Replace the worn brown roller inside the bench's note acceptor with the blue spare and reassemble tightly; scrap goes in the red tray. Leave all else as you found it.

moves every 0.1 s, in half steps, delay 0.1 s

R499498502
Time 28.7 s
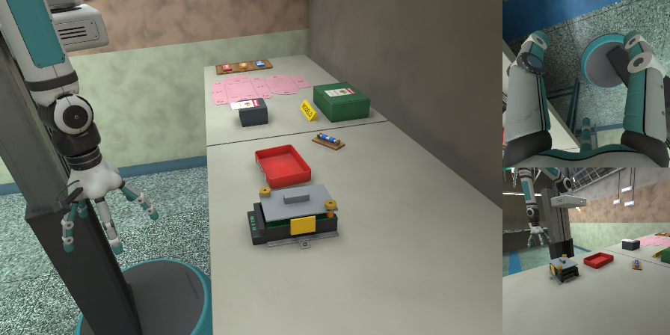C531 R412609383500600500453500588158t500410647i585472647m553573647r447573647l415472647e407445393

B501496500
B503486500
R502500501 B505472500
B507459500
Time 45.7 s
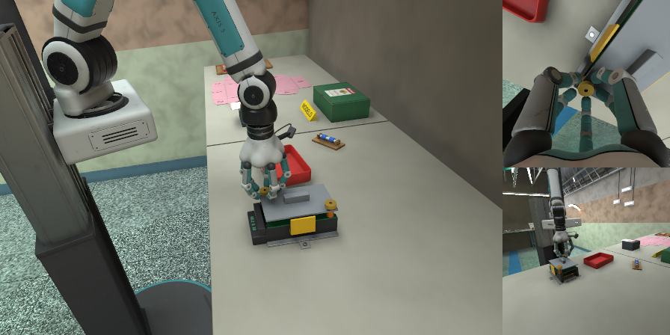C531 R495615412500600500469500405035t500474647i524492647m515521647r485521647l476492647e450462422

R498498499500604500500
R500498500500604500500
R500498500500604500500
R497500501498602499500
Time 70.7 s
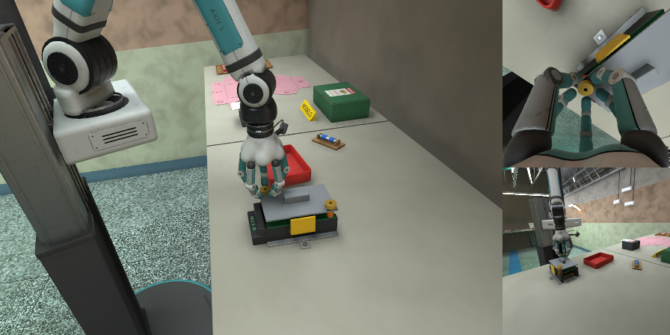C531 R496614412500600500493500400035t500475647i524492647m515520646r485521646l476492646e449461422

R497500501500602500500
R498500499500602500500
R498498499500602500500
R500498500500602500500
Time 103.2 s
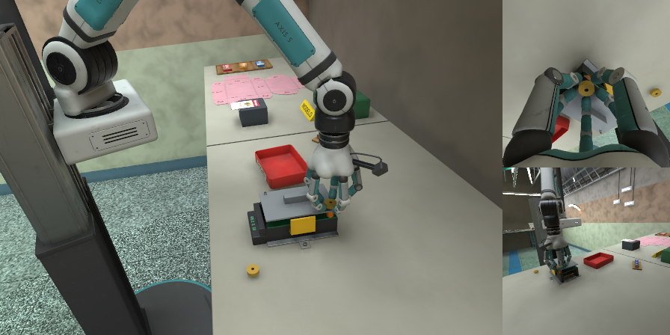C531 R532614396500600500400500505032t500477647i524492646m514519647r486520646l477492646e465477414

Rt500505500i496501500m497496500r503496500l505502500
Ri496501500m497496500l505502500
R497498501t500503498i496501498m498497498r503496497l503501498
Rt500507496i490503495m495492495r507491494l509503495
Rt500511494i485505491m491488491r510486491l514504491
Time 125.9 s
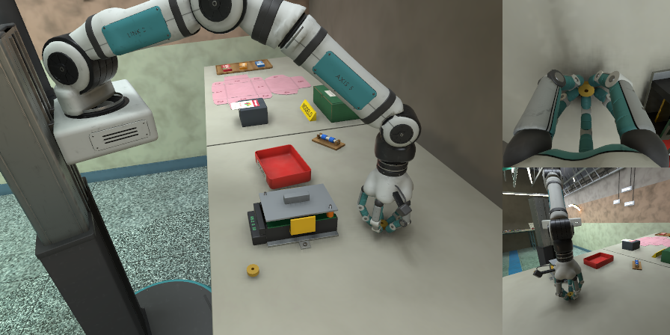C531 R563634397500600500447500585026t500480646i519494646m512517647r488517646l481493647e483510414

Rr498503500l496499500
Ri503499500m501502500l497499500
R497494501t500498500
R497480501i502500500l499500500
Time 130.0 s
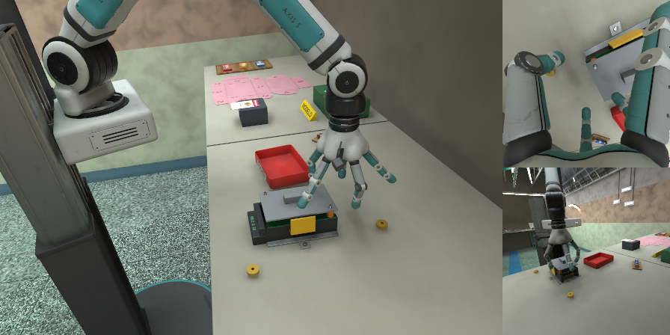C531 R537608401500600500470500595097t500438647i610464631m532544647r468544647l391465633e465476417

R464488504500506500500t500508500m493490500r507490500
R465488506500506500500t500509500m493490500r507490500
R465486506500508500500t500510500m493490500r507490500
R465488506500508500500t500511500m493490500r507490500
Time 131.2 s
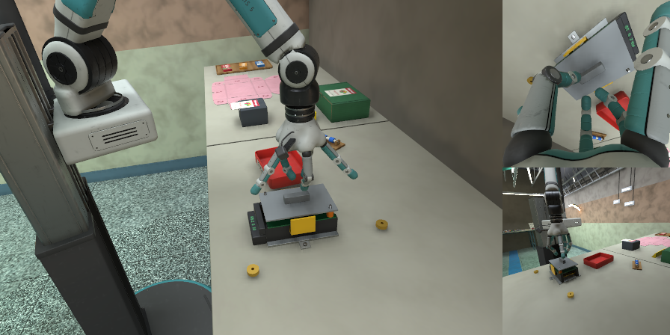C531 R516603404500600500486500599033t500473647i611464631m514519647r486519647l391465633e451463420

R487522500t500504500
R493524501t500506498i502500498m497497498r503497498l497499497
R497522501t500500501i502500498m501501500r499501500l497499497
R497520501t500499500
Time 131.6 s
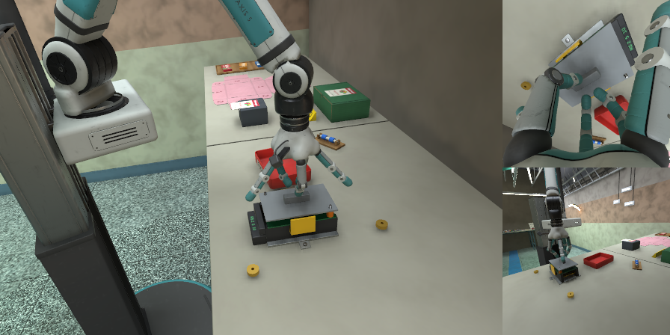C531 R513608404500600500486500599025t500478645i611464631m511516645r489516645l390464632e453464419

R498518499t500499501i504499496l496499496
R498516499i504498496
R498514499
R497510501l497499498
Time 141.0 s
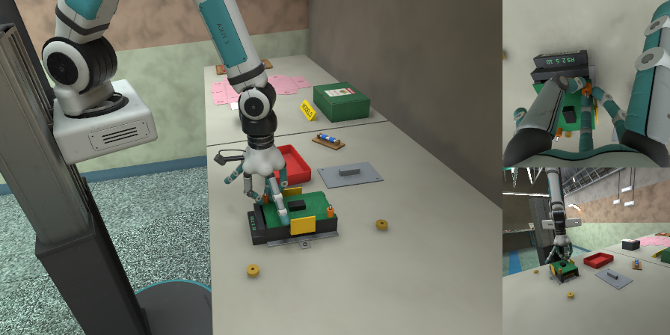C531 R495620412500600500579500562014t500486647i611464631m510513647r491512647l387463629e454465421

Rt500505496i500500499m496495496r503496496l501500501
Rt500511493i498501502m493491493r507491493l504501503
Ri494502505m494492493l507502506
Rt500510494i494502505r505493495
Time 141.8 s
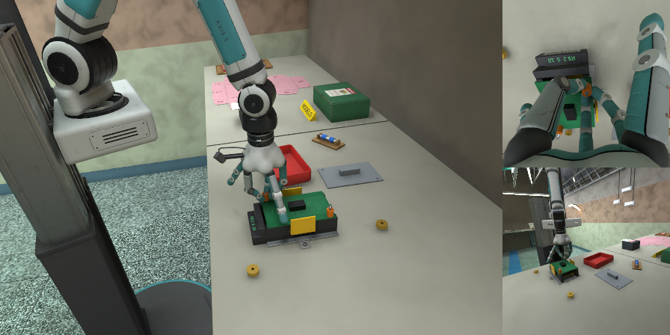C531 R496618412500600500579500562011t500488646i602467639m509511646r492510646l397466637e453464421

R498444495i496501502l503501502
R501452473i496501502
R503468447i496501502l503501502
R508500421i496502502r505493495
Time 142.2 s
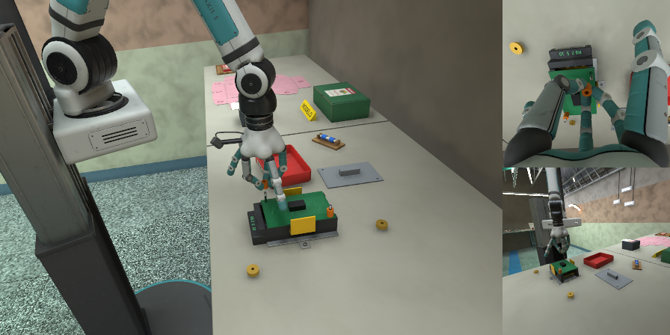C531 R496607408500600500579500562011t500488646i596469642m509511646r492511646l401468640e444458422

R512528405i496502502
R512540400t500510494i496501502m493492494r506492495
R512540400t500512492i496501502m492491493r507491494
R509542401t500513491m492490492r507490493
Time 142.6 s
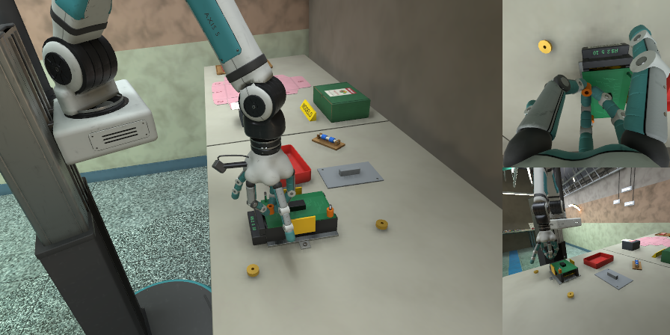C531 R498613388500600501579500562010t500488646i591470644m508511646r492510646l404469642e448463412

R509544405t500514491m491489492r508490492
R507550427t500513492
R504554450r508490493
R501546476
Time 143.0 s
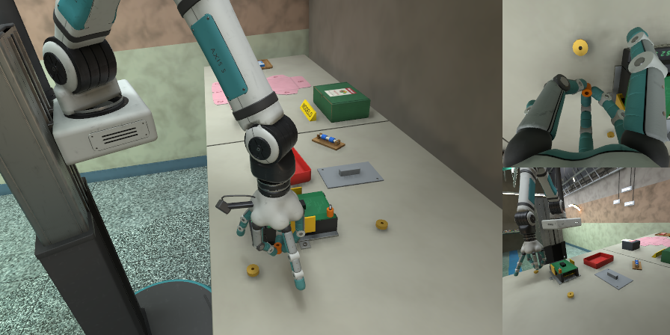C531 R500624370500600501579500562010t500488645i589471645m508511646r492510646l404469642e454473399

R499532493t500511494m493491494r507492495
R500516500t500509495m494492495r506493495
R499504502m494493495
Rt500509495
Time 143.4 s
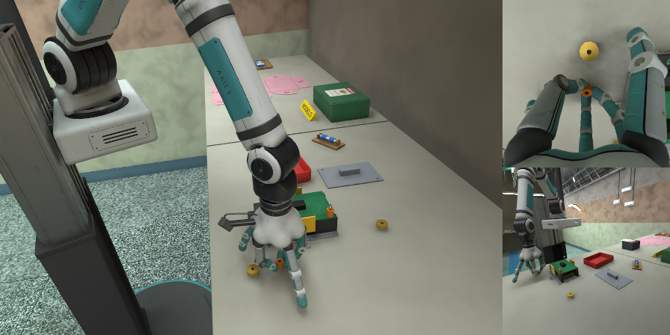C531 R501630367500600500579500562011t500488646i589471645m508511646r492511646l404469642e458479395

hold
R497500501
R497506501
R497514501
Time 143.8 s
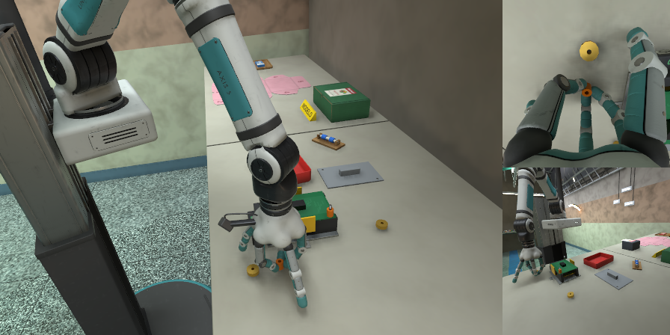C531 R501630367500600500579500562011t500488646i589471645m508511646r492510646l404469642e458479395

R499516502
R499516502
hold
hold
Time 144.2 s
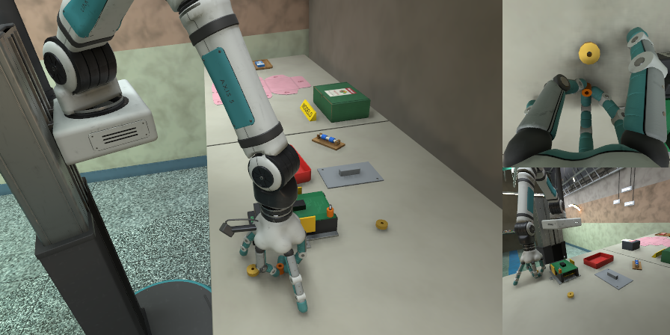C531 R501634368500600500579500562010t500488646i589471645m508511646r492510646l404469642e460482394

R497498501
hold
Rt500507496m495494496r504495497
Rt500502499m498498499r501498499
Rt500499500m500501500r500501500
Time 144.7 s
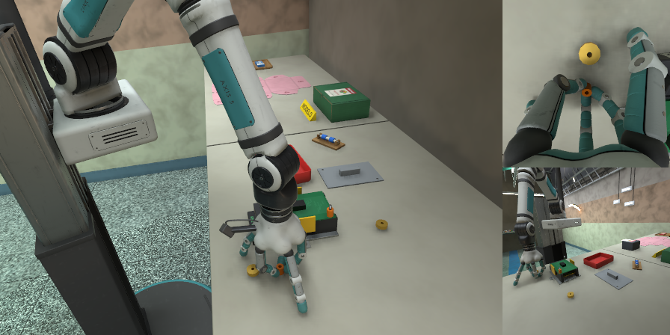C531 R501634367500600500579500562011t500488646i589471645m508511646r492510646l404469642e460482394

Rr500501500
Rt500499500m501501500r500501500
Rr499501500
Rt500497500m502503500r498502500
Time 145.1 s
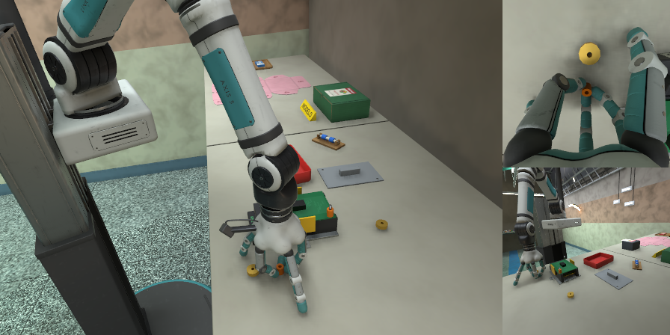C531 R501634367500600500579500562014t500486646i589471645m510513647r491512646l404469642e460482394

Rt500494500i508497496m503505500r497505500l494498496
Rt500494500i513496492m503504500l491497494
Ri515495491l488496491
Ri513496491l490497492
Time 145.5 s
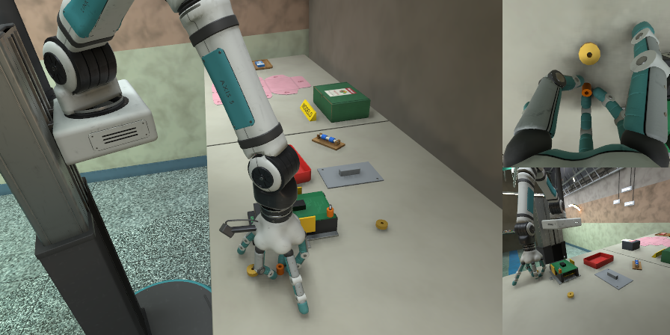C531 R501634367500600500579500562025t500480646i600467639m512516646r488516646l397466637e460482394

Ri512496491r499501500l491497493
R497496501
R497480501i506498495
R499460502l498500498
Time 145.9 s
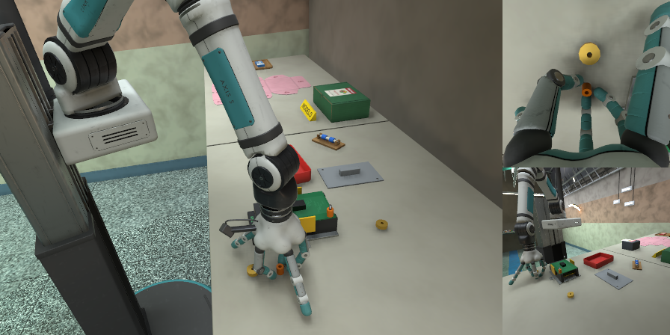C531 R501633367500600500579500562026t500479646i611464631m513517647r488517646l389464631e459481394

R505440507
R514428516500502500500
R536432535500516500500l497499497
R555442554500532500500
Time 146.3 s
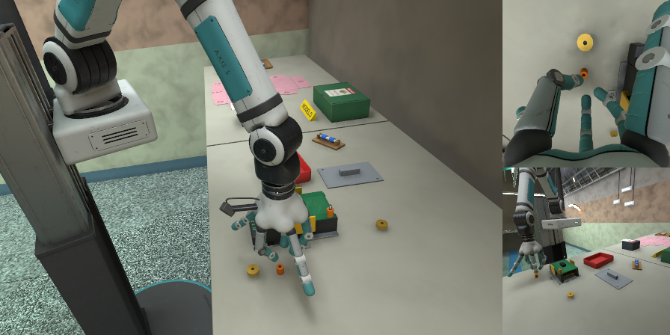C531 R503620370500600500580500560026t500479646i612464630m513517647r487517646l390464632e455474398

R568452565500538500500
R573456568500536500500
R573458568502536501500
R571462567503536499500
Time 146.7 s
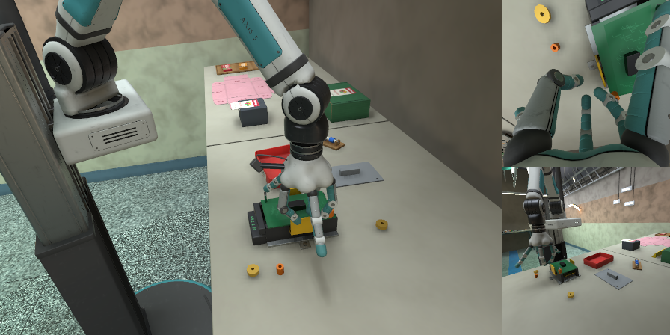C531 R518610384500600499593500536026t500479646i612464630m513517647r487517646l389464631e456470408

R561486559501532498500
R551514549501526498500
R528542528500514500500
R509558509
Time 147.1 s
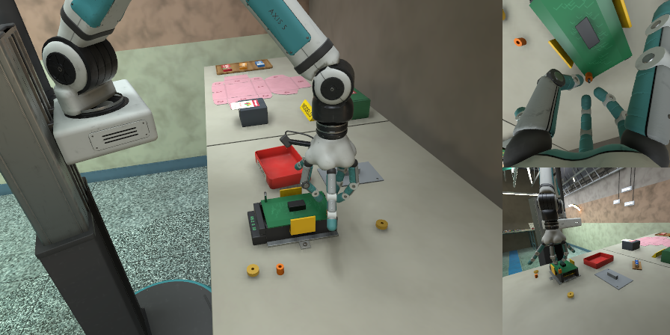C531 R532610396500600500599500515026t500479646i612464630m513517647r487517646l388464630e462473415

R498552499501500498500
R496536498
R498516499
R497504501
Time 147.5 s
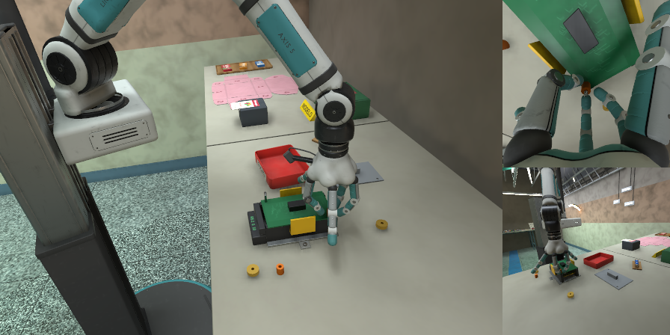C531 R532620396500600500599500515026t500479646i612464630m513517647r487517646l388464630e467480414

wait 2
Rt500501500m499499500r501499500l499499499
Rt500504500m497496500r503496500
Rt500508500m495493500r505493500
Rt500509500m497496500r506492500l499500499
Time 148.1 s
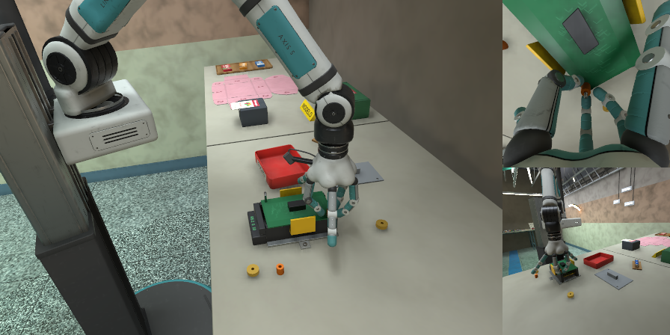C531 R532620396500600500599500515022t500481646i612464630m511515647r489516647l388463630e468480414

Rt500504501m496496500r503496500
Rt500500499m499499499r501499499
Rt500506496i499500500m496494496r503495496l501500500
Rt500512492i497501503m493491493r507490493l503501502
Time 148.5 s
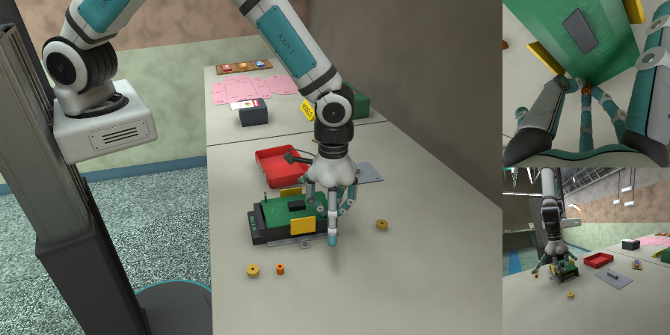C531 R532620396500600500599500515014t500485647i612464630m509512647r491512647l389464631e467480414

Rt500516490i494502505m492489492r508488491l505502505
Ri494502505l505502504
R497494501t500509495i494502505m495494496r505492495l505502503
R497480501t500509495i494502505l504501503
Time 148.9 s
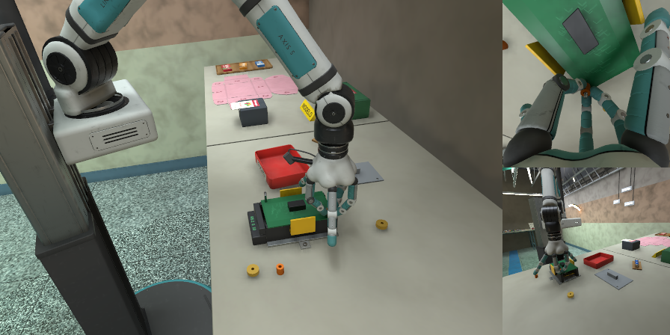C531 R532620396500600500599500515010t500487645i605466636m508510645r492511646l397467638e467480414

R497466501r505491495l506502504
R497452501l507502504
R500448500500504500500l504501503
R511456497500522500500l504501502
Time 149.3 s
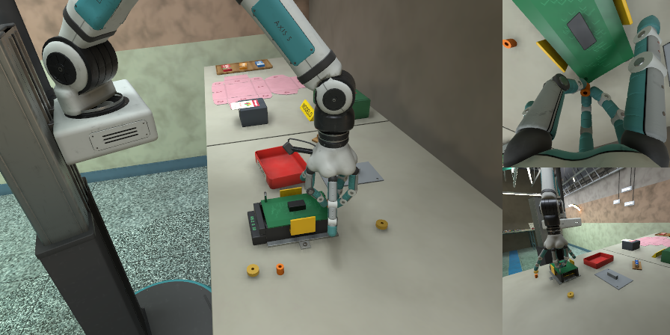C531 R532612396500600500599500514011t500487645i600467640m508510646r492512646l403469642e465476414

R524470492500544500500l503501502
R540492489500568500500t500510494m495493496r505490494l501500500
R549514488500586500500t500512493m495492495r506489493l501500500
R552526487500594500500t500513492m494491494r507488492
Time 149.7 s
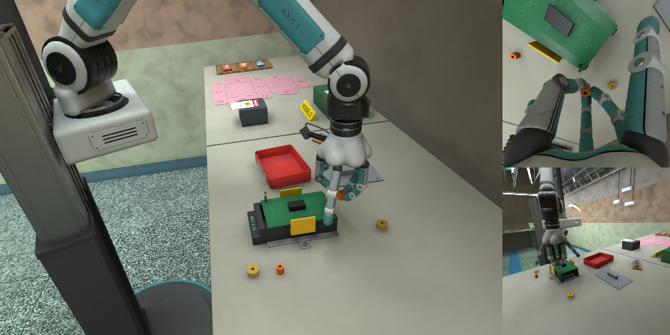C531 R540609394500600500594500466011t500487645i600467640m508510646r492511646l405469643e467479414

R550528486501592498500t500514492m493491494r507487492l503501501
R538540488501570498500l503501502
R524552492501544498500l504501502
R511560497501522498500
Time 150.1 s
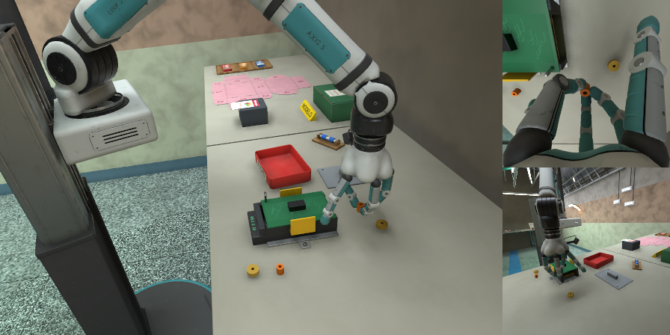C531 R549617391500600500567500425010t500487646i600467640m507510646r492511646l408470644e472487412

R502558501
R497546501498500499500t500512493m495493496r506489493l501501500
R497532501t500510494m497494497r505490494l501501500
R497516501
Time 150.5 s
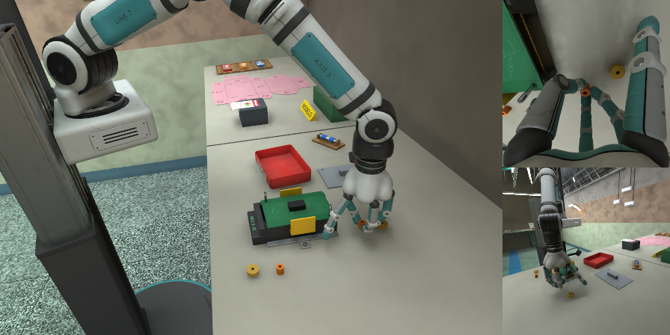C531 R550628391500600500562500421010t500487646i600467640m507510646r492511646l411471645e477496411

hold
hold
hold
R497504501
R497512501
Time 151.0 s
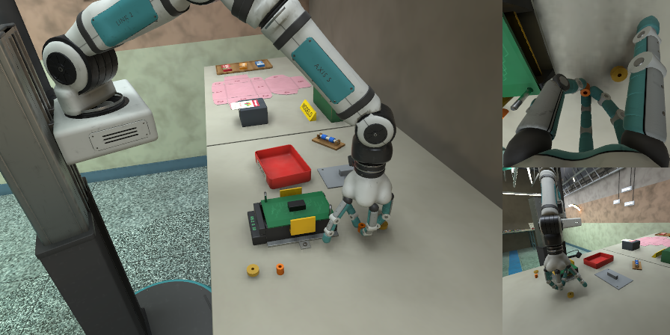C531 R550630391500600500562500422011t500487646i600467640m508510646r492511646l411471645e478498411

R497516501
R497514501
R497508501
hold
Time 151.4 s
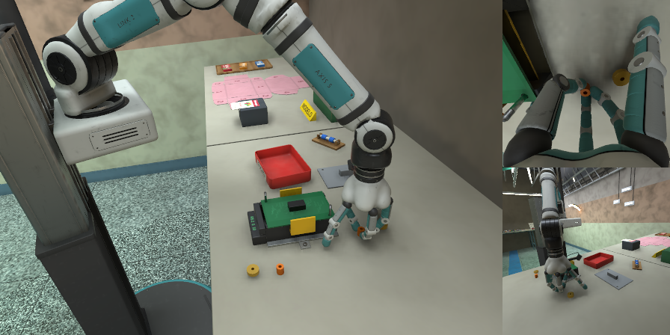C531 R550634391500600500562500422011t500487646i600467640m508510646r492511646l411471645e479500411

hold
Rt500507496m497496497r503492496
Rt500503499m499499499r501497499
Rt500499500m500501500r500501500
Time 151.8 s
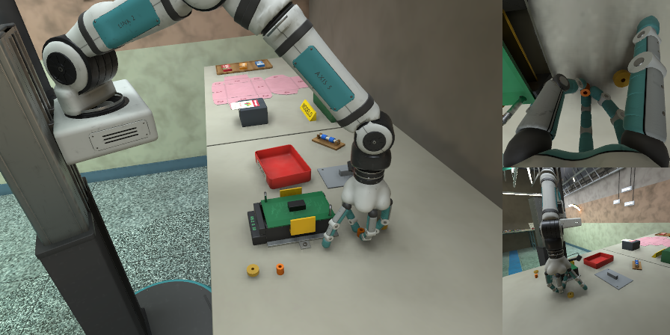C531 R550634391500600500562500422011t500487646i600467640m508510646r492511646l411471645e479500411

Rm501501500r500501500
Rr499501500
Rt500499500m501501500
Rt500497500m502502500r498502500
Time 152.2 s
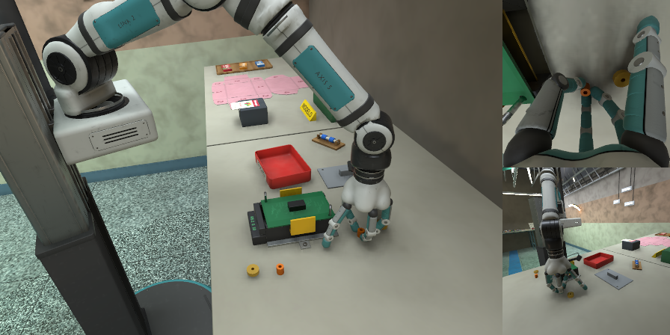C531 R550634391500600500562500422014t500485646i600467640m509512646r491513647l411471645e479500411

Rt500492500i504499497m504506500r496505500l492497496
Rt500491500i507498495m505508500r495507500l487496493
Rl487496492
Ri506498495l487496491
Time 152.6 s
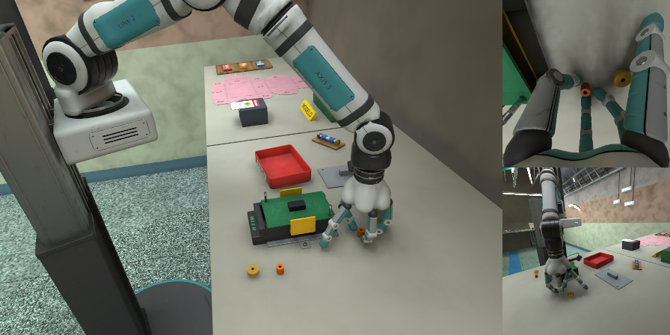C531 R550634391500600500562500422028t500477646i604466637m512517646r487518647l403469641e479500411

Rl489496492
R497496501i504499497
R497482501i504499497l494498495
R497464501i504499497l496499497
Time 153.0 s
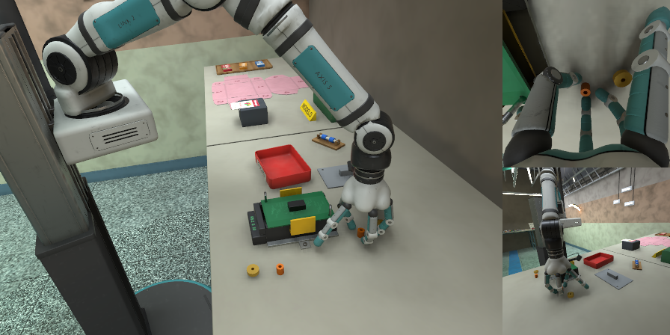C531 R550633391500600500562500422034t500475646i608465634m514520646r485520647l391464632e479500411

R497444501i504499496
R491434504500502500500
R473430508500508500500i503499497
R451436515500518500500
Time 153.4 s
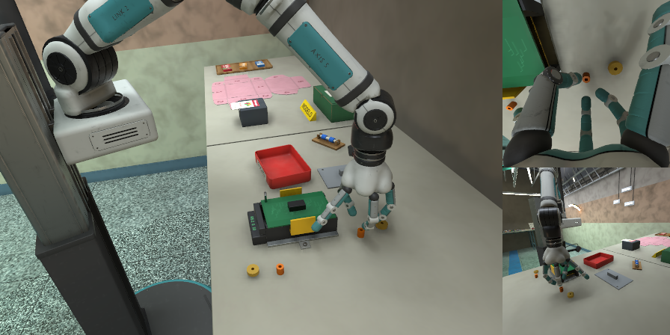C531 R549621392501600500561499421034t500475646i611464630m514520646r485520647l387464629e475493412

R429450524500530500500
R412464530502538501500
R406472532502540501500
R406476532500540500500
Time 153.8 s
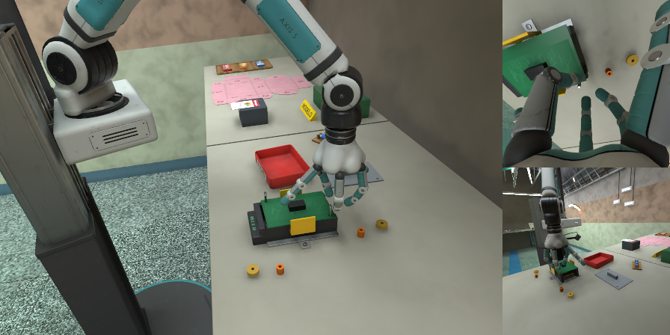C531 R533612397501600500541500409034t500475646i613464629m514520646r485520647l387464629e465477415

R410488529499538502500
R421504526501534503500
R448532518502522501500
R476550508
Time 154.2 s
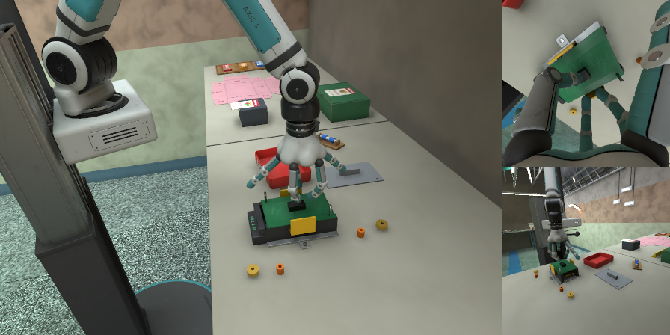C531 R515611403501600500515500401034t500475646i613464629m514520646r485520647l387464629e456467418

R493548501
R498534499
R498516499
hold
